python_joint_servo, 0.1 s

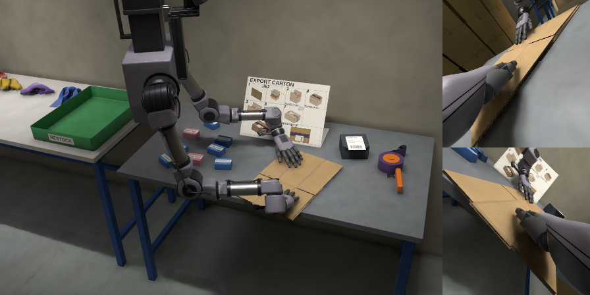R joints 7 7 82 55 -75 -78, 460 -173 753, 8 21 -97, 33 92 23, 32, tips 55 104 74, 30 144 96, 5 157 98, -20 146 96, -44 120 89. L joints 19 7 67 56 -74 -82, 516 184 754, 8 -21 -97, -33 92 -22, 32, tips 55 -104 74, 31 -145 95, 5 -156 98, -20 -146 96, -44 -122 85. Torso joints 510. Base. Camera 291 -1672 2043, -3 84 -54, 100 -1 -7
right.servo_j([0.130, 0.122, 1.432, 0.966, -1.312, -1.362])
right.gripper.move(0.032)
right.move_thumb(0.055, 0.104, 0.074)
right.move_index(0.030, 0.144, 0.096)
right.move_middle(0.005, 0.157, 0.098)
right.move_ring(-0.020, 0.146, 0.096)
right.move_little(-0.044, 0.120, 0.089)
left.servo_j([0.324, 0.126, 1.175, 0.981, -1.294, -1.430])
left.gripper.move(0.032)
left.move_thumb(0.055, -0.104, 0.074)
left.move_index(0.031, -0.145, 0.095)
left.move_middle(0.005, -0.156, 0.098)
left.move_ring(-0.020, -0.146, 0.096)
left.move_little(-0.044, -0.122, 0.085)
torso.move(0.510)
base.move(0.000, 0.000, 0.000)

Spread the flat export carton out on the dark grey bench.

right.servo_j([0.129, 0.127, 1.418, 0.958, -1.308, -1.364])
right.gripper.move(0.029)
right.move_index(0.030, 0.143, 0.098)
right.move_middle(0.005, 0.153, 0.103)
right.move_ring(-0.020, 0.144, 0.098)
right.move_little(-0.044, 0.122, 0.085)
left.servo_j([0.219, 0.130, 1.301, 0.967, -1.308, -1.399])
left.gripper.move(0.030)
left.move_index(0.030, -0.142, 0.097)
left.move_middle(0.005, -0.154, 0.101)
left.move_ring(-0.020, -0.144, 0.097)
